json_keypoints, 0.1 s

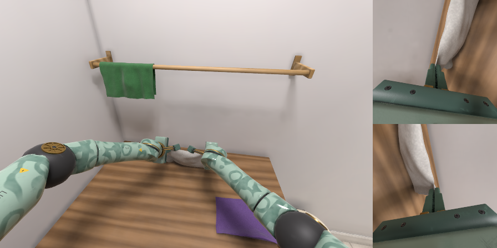R 731 -39 152, 78 3 -62, 62 -3 78, 2. L 743 158 154, 77 -15 -62, -62 3 -78, 2. Base. Head 6 32. Camera 160 9 666, 85 9 -52, 10 -99 0
{"right": {"points": [636.8, -42.7, 226.0, 723.9, -38.4, 142.9, 737.7, -39.2, 160.3]}, "left": {"points": [650.1, 176.4, 228.1, 735.9, 158.3, 145.4, 749.5, 157.5, 162.6]}, "base": [0.0, 0.0, 0.000], "head": [0.101, 0.550]}

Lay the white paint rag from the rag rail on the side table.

{"right": {"points": [614.3, -41.9, 212.5, 701.9, -37.7, 130.1, 714.4, -38.4, 145.7]}, "left": {"points": [628.8, 177.4, 215.7, 714.9, 159.1, 133.5, 727.3, 158.4, 149.1]}, "base": [0.1, 0.0, 0.000]}
